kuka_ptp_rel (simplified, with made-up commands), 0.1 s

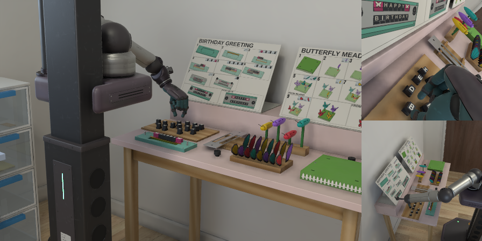R joints -57 86 -56 73 30 52 94, 589 134 63, 2 0 -100, 20 -98 0, 9, tips 15 29 125, 15 64 125, 6 44 74, -10 40 66, -21 39 59. Torso joints 770. Base. Camera -1005 -1055 589, 77 57 -27, 60 -80 2

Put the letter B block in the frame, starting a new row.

PTP_REL {A1 0.12, A2 -0.11, A3 0.06, A4 -0.08, A5 0.10, A6 0.25, A7 0.38}
GRIP(9.5)
